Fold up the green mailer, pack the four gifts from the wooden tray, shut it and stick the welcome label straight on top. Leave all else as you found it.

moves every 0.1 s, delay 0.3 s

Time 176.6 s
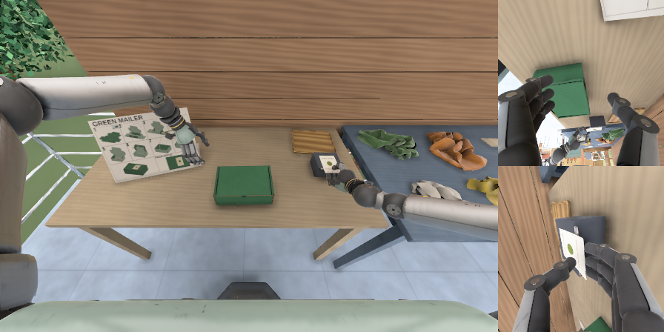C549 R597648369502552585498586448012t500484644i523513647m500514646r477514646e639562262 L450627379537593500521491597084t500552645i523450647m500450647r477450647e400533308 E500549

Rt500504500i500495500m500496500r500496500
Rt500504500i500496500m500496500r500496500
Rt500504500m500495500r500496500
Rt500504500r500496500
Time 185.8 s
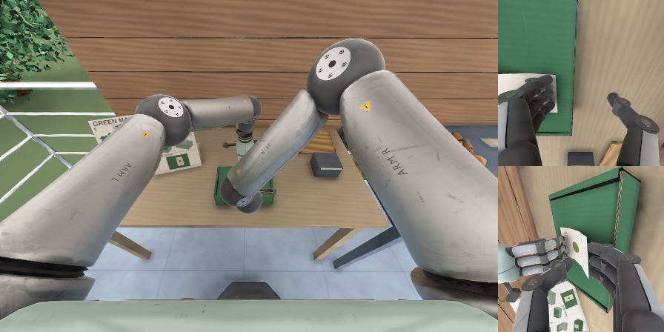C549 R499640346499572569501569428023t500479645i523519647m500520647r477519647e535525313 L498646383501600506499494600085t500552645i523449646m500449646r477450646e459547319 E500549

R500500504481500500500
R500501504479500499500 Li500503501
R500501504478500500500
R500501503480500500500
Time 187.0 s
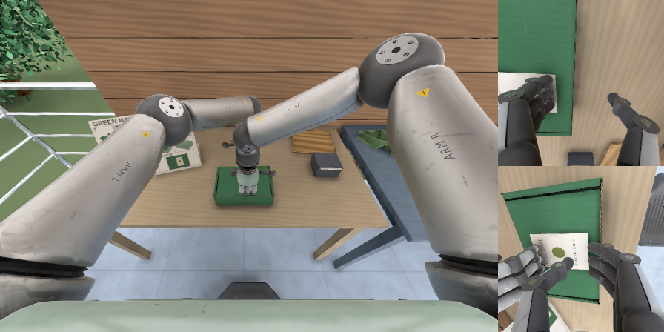C549 R498641345500598519502519402022t500479645i523519647m500519647r477519647e556524316 L497646383500600506499494600085t500552645i523449647m500449647r477450647e458547319 E500549

R501499493
Li500504500m500503500
hold
R499500500
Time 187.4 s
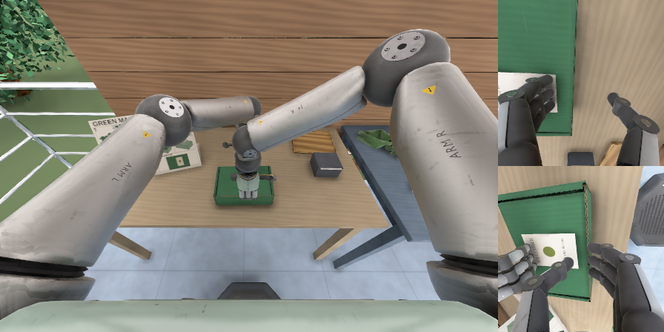C549 R499640340500598520502520402022t500479645i523519647m500519647r477519647e556523315 L497646383500600506499494600085t500552645i523449647m500450647r477450647e459547319 E500549

R505500494506500500500
R515499482519500500500
R521499475527500500500 Lr500500501
R521502474527500500500
R515514480521500501500
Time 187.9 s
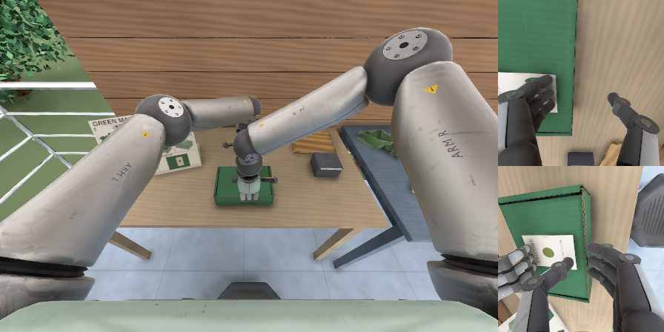C549 R501641338500596527501527404022t500479645i523519647m500519647r477519647e557523315 L497646383500600506499494600085t500552645i523449646m500449646r477450646e459547319 E500549

R507532488511500501500e476541509
R502538497504500500500e496550512
R501533504e510544510
R501522506e513529506 L500505501
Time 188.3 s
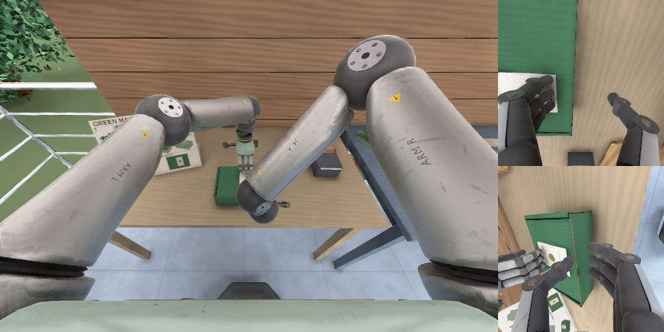C549 R508645329499582558501558418022t500479645i523519647m500519647r477519647e546525315 L498646384501600506499494600084t500552645i523450646m500450647r477450647e458547319 E500549

R501511504e509514503 L499504502m500502501
R500503502 L499504496i500503501
L499504485m500501501
L500505475502500501500r500501500
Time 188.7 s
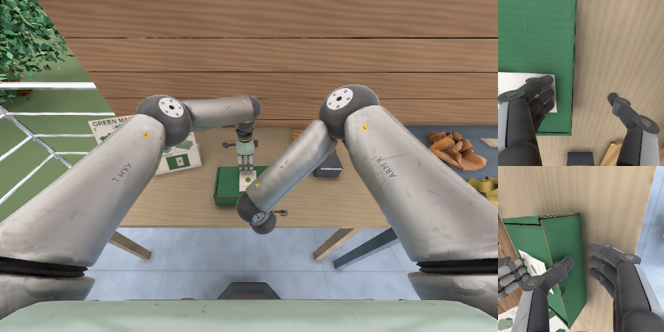C549 R508657330499581559501559419022t500479645i523519647m500519647r477519647e547543319 L497646384501600506499494600084t500552645i523450646m500450647r477448647e458547319 E500549

L500506470i500498500m500497500
L500506469i500496500m500495500r500497500
R500499500 L500506469i500495500m500493500r500496500
L500506469i500494500m500492500r500494500
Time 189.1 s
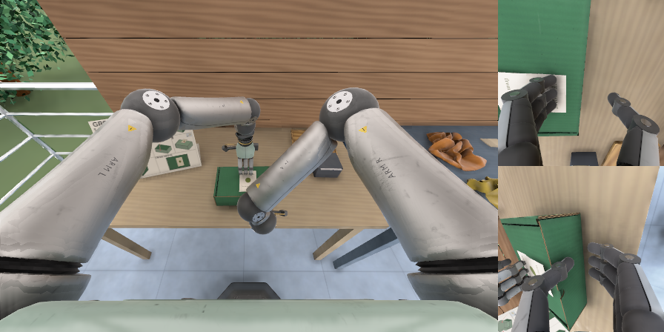C549 R508658331499581559501559419022t500480645i523519647m500519647r477519647e548544319 L498646377500600507499493600079t500552645i523455647m500455647r477453647e453545319 E500549

L500506469i500493500m500490500r500493500
Rt500498501 L500501479i500494500r500494500
L501493495i500494499m500492499r500494499
L503489517i500497499r500498499
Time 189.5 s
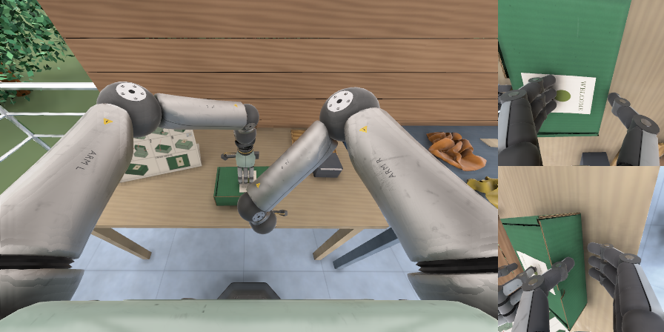C549 R508658331499581559501559419021t500480644i523519647m500519647r477519647e548544319 L498647366500600507498493600082t500552645i523453647m500453647r477452647e444542320 E500549

Rt500498501 L507491538i500501500m500501500r500501500
L509497546m500504500r500503500
L509502544
L506504530
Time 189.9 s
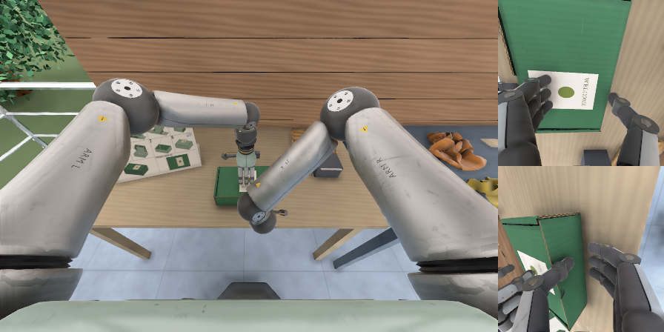C549 R509658331499581559501559419022t500480645i523519647m500519647r477519647e548544319 L499644368500600508499492600089t500552645i523447646m500445646r477447646e444540320 E500549

L503507510i500501500
L500508492
L499505480
Rt500499500 L499505472
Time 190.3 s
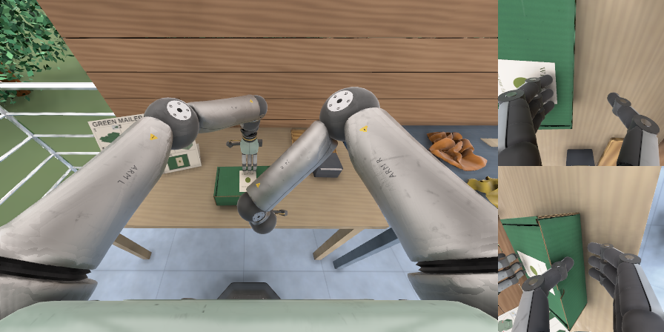C549 R508658331499581559501559419022t500479645i523519647m500519647r477519647e548544318 L501645383500600507499493600085t500552645i523449647m500449646r477449646e462548317 E500549

Rt500500499 L500505470i500496500r500499501
L500505469m500499501
Rt500501500 L500505469i500495500
L500506469i500495500m500498501r500495501
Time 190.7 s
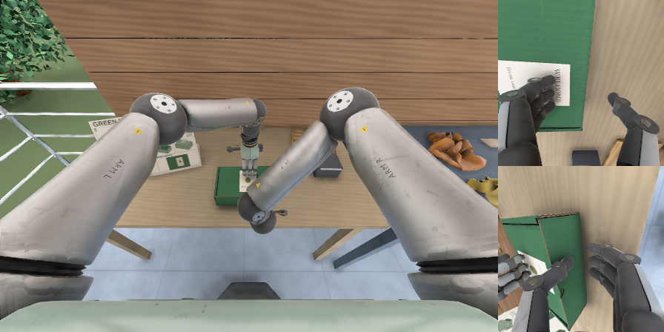C549 R508658331499581559501559419023t500479646i523519647m500519647r477519647e548544319 L502647378500600508499492600084t500552645i523453646m500450646r477451646e456546319 E500549

L500506469i500498500
L500506475i500501500m500494500r500494500e491498500
L499506486m500493500r500493500
Lm500492500
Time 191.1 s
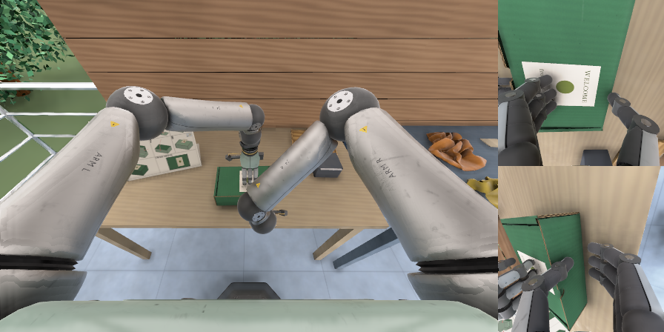C549 R508658331499581559501559419022t500479645i523519647m500519647r477519647e548544319 L502647365501600508498492600081t500552645i523448646m500454647r477453647e447544320 E500549

Lm500492500r500492500
L500505496m500492500
Lm500492500r500493500
R500498498t500498500i500501500m500501500r500501500 L499503496r500493500
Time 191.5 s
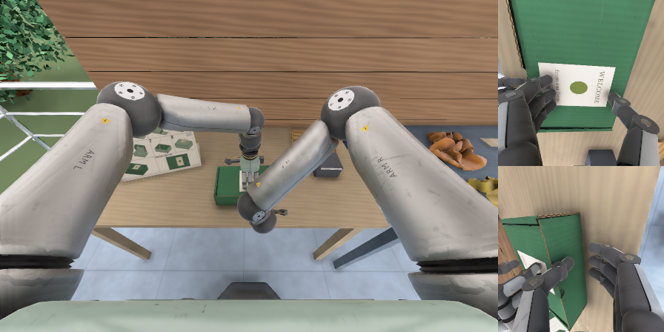C549 R508657331499581559501559419022t500480645i523519647m500519647r477519647e548544319 L502646361501600507498493600083t500552645i523449646m500452647r477451647e444542320 E500549

R502491492499500500500t500495500i500505500m500504500r500505500 L495491497
R505482487498501501500t500492500i500508500m500508500r500508500 L489478498502499499500
R512475492495503503500t500489500i500510500m500510500r500510500 L477470498502496497500m500502500r500502500
R518471500493504505500t500488500i500511500m500512500r500511500 L465472496500494496500m500505500r500504500
R522469507491505506500t500488500i500512500m500512500r500512500 L457476496499493495500r500505500
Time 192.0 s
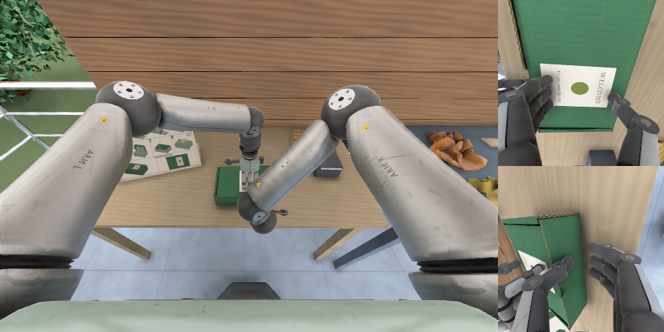C549 R509656329499581558501558419024t500478645i523520647m500520647r477520647e548542318 L501645360500600507499493600089t500552645i523449646m500445647r477446647e443541320 E500549

R526467512489505507500t500491500 L452477496500492494500
R527467513489505508500e576475477 L449478496500491494500
R526467512489506508500e568478472 L449478495499491494500
R526467512489506508500e560484469 L450478495499492493500
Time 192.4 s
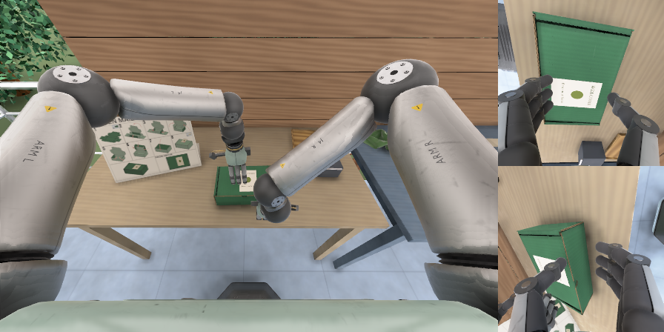C549 R516644329497586550493550414049t500466645i523532647m500533647r477532647e567531317 L488634359506600508490493599086t500552645i523449646m500448647r477448647e425534317 E500549

R527467513489506508500 L450478495499492493500
R527467514489506508500 L449478496499491494500e456496469
R525470512490505507500 L453480496499492495500e464497471
R516481507493503504500 L472488497500495497500e480498482
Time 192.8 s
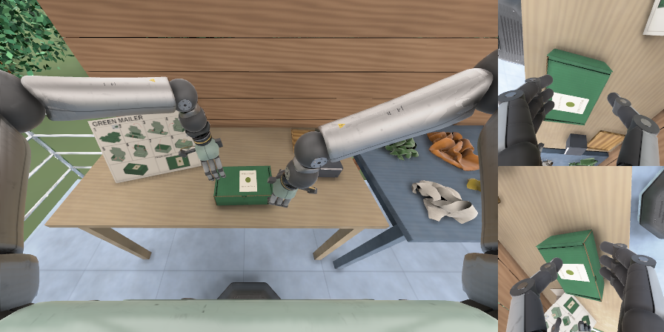C549 R527630334490593536480534408058t500461645i523537647m500537647r477537647e596521305 L466624358514599509476494597085t500552645i523449646m500449647r477449647e399531307 E500549

Le495500495
L500500500
hold
hold
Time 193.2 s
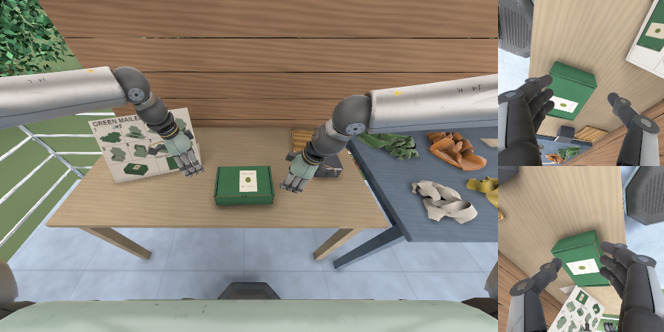C549 R537618340482595524471518406059t500461645i523538647m500537647r477537647e612519293 L447616357521597511465497594085t500552645i523449646m500449647r477449647e383530295 E500549

hold
hold
R501500498
hold
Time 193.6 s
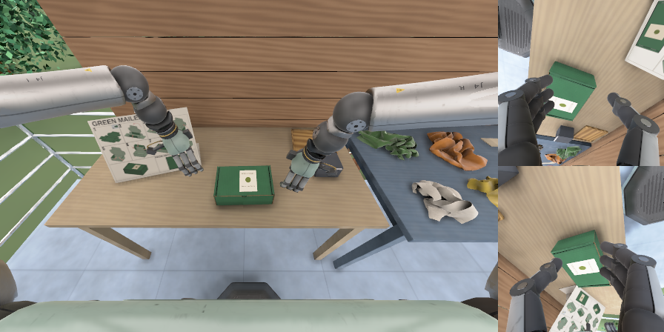C549 R537618340482596523471518406059t500461645i523538647m500537647r477537647e612519293 L447616357521597510465497594085t500552645i523449646m500449647r477449647e383530295 E500549

hold
hold
hold
hold
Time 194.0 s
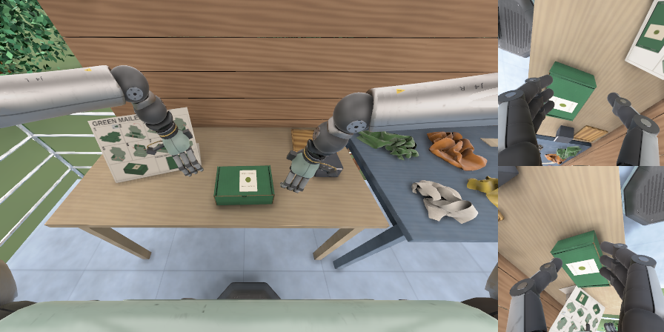C549 R537618339482596523471518406059t500461645i523538647m500537647r477537647e612519293 L447616357521597510465497594085t500552645i523449646m500449647r477449647e383530295 E500549

hold
hold
hold
hold
